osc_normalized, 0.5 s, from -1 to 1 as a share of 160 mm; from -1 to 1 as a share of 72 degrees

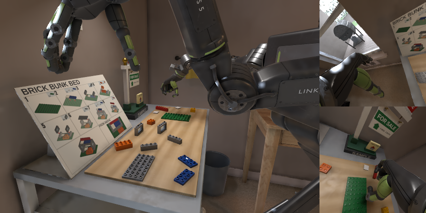R 361 -545 129, 1 2 -100, 66 -75 0, 29, tips 16 16 110, 16 76 107, 6 43 74, -10 40 66, -21 39 60. L 582 135 336, 0 0 -100, -100 0 0, 96, tips 15 12 123, 21 -106 124, 4 -106 125, -13 -107 122, -28 -104 102. Base. Camera 510 443 348, -9 -96 -27, -100 9 0

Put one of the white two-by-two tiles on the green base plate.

[-0.268, -0.611, -0.344, -0.005, -0.005, -0.034, 0.41, 0.000, 0.008, -0.047, -0.005, 0.028, 0.004, 0.000, 0.001, 0.009, 0.000, 0.000, 0.006, 0.000, 0.000, 0.000, 0.000, 0.000, 0.000, 0.000, 0.000, 0.000, -1.00, 0.000, 0.000, 0.000, 0.000, 0.000, 0.000, 0.000, 0.000, 0.000, 0.000, 0.000, 0.000, 0.000, 0.000, 0.000, 0.000, 0.000, 0.000]
